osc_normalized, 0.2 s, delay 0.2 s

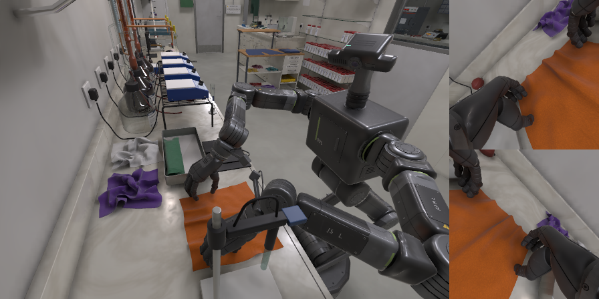R 598 69 23, 2 0 -100, 98 21 2, 44, tips 15 18 124, 21 76 126, 4 77 125, -12 77 122, -28 79 109. L 587 272 21, 2 -1 -100, -99 10 -3, 44, tips 14 -18 125, 21 -76 125, 4 -76 125, -13 -77 122, -28 -79 109. Base. Camera 675 561 547, -23 -79 -57, -96 26 2

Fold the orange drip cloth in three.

[-0.003, 0.000, -0.004, 0.000, 0.000, 0.000, 0.09, 0.000, 0.000, 0.000, 0.000, 0.000, 0.000, 0.000, 0.000, 0.000, 0.000, 0.000, 0.000, 0.000, 0.000, 0.000, -0.003, -0.002, -0.001, 0.000, 0.000, 0.000, 0.09, 0.006, 0.000, 0.000, 0.000, 0.000, 0.000, 0.000, 0.000, 0.000, 0.000, 0.000, 0.000, 0.000, 0.000, 0.000, 0.000, 0.000, 0.000]
